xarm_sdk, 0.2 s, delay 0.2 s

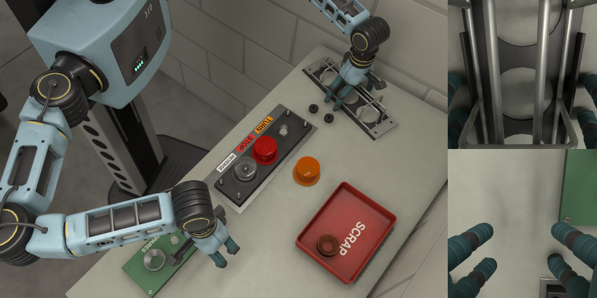R 438 -337 86, 9 1 -100, -95 31 -8, 50, tips 19 -33 131, 19 33 131, -19 33 131, -19 -33 131. L 597 232 15, 0 0 -100, -55 -84 0, 107, tips 19 62 131, 19 -62 131, -19 -62 131, -19 62 131. Base. Camera 596 -530 927, -24 44 -87, 91 40 -5
right.set_servo_cartesian([437.7, -336.8, 85.9, -175.3, 1.9, -107.9])
right.set_gripper_position(379)
right.move_thumb(18.6, -33.0, 130.6)
right.move_index(18.6, 33.1, 130.9)
right.move_middle(-18.6, 32.9, 131.0)
right.move_ring(-18.6, -32.8, 131.1)
left.set_servo_cartesian([597.3, 231.7, 14.9, 179.9, 0.2, -33.2])
left.set_gripper_position(817)
left.move_thumb(18.6, 61.6, 130.8)
left.move_index(18.6, -61.9, 131.1)
left.move_middle(-18.6, -61.7, 131.4)
left.move_ring(-18.6, 61.7, 130.9)
base.move(0.0, 0.0, 0.0)

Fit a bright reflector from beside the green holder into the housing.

right.set_servo_cartesian([333.5, -392.8, 85.8, -179.3, 0.4, -108.0])
right.set_gripper_position(386)
right.move_thumb(18.6, -33.8, 130.6)
right.move_index(18.6, 33.7, 131.0)
right.move_middle(-18.6, 33.0, 131.1)
right.move_ring(-18.6, -32.9, 131.1)
left.set_servo_cartesian([597.2, 231.6, 15.1, 180.0, 0.1, -33.2])
left.set_gripper_position(818)
left.move_thumb(18.6, 61.7, 130.8)
left.move_index(18.6, -61.6, 131.1)
left.move_middle(-18.6, -61.4, 131.4)
left.move_ring(-18.6, 61.2, 131.1)
base.move(-0.1, 0.0, 0.0)
